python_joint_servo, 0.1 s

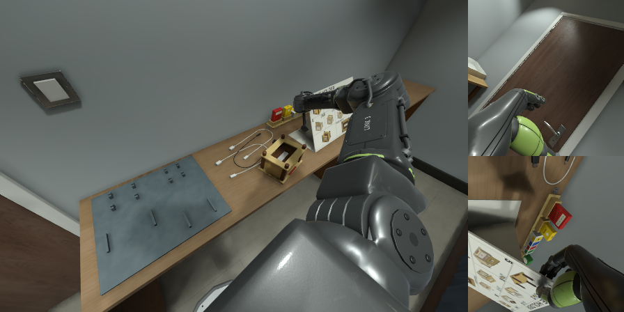R joints -59 109 16 61 34 -35 -2, 417 -837 219, -16 -98 -15, 85 -6 -52, 8, tips 15 35 125, 24 58 126, 6 58 126, -10 40 66, -22 39 59. L joints -48 11 74 143 108 -25 32, 254 436 388, 90 -44 0, -42 -85 -33, 96, tips 15 12 123, 21 -106 124, 4 -106 125, -13 -107 122, -28 -104 102. Torso joints 420. Base. Head -40 45. Camera 81 -54 631, 54 -45 -71, -64 -77 0
right.servo_j([-1.034, 1.911, 0.284, 1.069, 0.600, -0.606, -0.037])
right.gripper.move(0.008)
right.move_thumb(0.015, 0.035, 0.125)
right.move_index(0.024, 0.058, 0.126)
right.move_middle(0.006, 0.058, 0.126)
right.move_ring(-0.010, 0.040, 0.066)
right.move_little(-0.022, 0.039, 0.059)
left.servo_j([-0.833, 0.197, 1.297, 2.493, 1.881, -0.433, 0.559])
left.gripper.move(0.096)
left.move_thumb(0.015, 0.012, 0.123)
left.move_index(0.021, -0.106, 0.124)
left.move_middle(0.004, -0.106, 0.125)
left.move_ring(-0.013, -0.107, 0.122)
left.move_little(-0.028, -0.104, 0.102)
torso.move(0.420)
base.move(0.000, 0.000, 0.000)
head.move(-0.699, 0.792)

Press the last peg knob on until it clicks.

right.servo_j([-1.034, 1.910, 0.284, 1.068, 0.602, -0.605, -0.039])
right.gripper.move(0.000)
right.move_thumb(0.015, 0.042, 0.125)
right.move_index(0.024, 0.052, 0.126)
right.move_middle(0.006, 0.052, 0.126)
right.move_ring(-0.010, 0.041, 0.066)
right.move_little(-0.021, 0.039, 0.059)
head.move(-0.697, 0.792)
